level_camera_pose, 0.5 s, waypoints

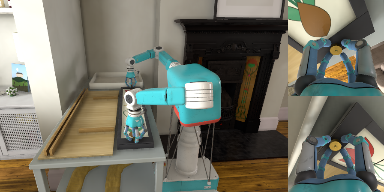R -116 509 1575, 0 100 -1, -6 -1 -100, 35, tips 0 -24 123, 24 0 123, 0 24 123, -24 0 123. L -40 511 756, 0 100 0, 97 0 24, 36, tips 0 25 123, 24 0 123, 0 -24 123, -24 0 123. Base. Camera 562, 0 36 93, 100 0 0
R471627644500600499494499400035t500500500i500500500m500500500r500500500 L490628439500600500597500524036t500500500i500500500m500500500r500500500 B500500500

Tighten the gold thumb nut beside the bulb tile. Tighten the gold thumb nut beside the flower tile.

R471627644499600500591500458040t500498500i502500501m500503500r496500500 L490627439500600500513500599040t500501500i503500500m500497500r497500500
